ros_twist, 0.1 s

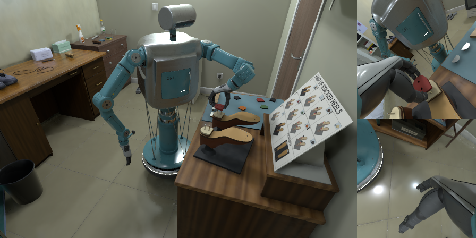R 108 -384 426, -49 -14 -86, 86 4 -50, 96, tips 15 -12 123, 21 106 124, 4 106 125. L 496 88 939, 0 -1 -100, 82 57 0, 47, tips 14 -13 124, 24 -75 125, 6 -76 125. Base. Camera 1255 -525 1476, -75 37 -55, 44 90 1

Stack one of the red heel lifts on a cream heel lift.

right_twist: {linear: {x: 0.000, y: 0.000, z: 0.000}, angular: {x: 0.00, y: 0.00, z: 0.00}}
right_gripper: {position: 0.096}
right_thumb: {thumb_x: 0.000, thumb_y: 0.000, thumb_z: 0.000}
right_index: {index_x: 0.000, index_y: 0.000, index_z: 0.000}
right_middle: {middle_x: 0.000, middle_y: 0.000, middle_z: 0.000}
left_twist: {linear: {x: 0.000, y: 0.000, z: -0.037}, angular: {x: 0.00, y: 0.00, z: 0.00}}
left_gripper: {position: 0.032}
left_thumb: {thumb_x: 0.000, thumb_y: 0.000, thumb_z: 0.000}
left_index: {index_x: 0.000, index_y: 0.000, index_z: 0.000}
left_middle: {middle_x: 0.000, middle_y: 0.000, middle_z: 0.000}
cmd_vel: {linear: {x: 0.000, y: 0.000}, angular: {z: 0.00}}
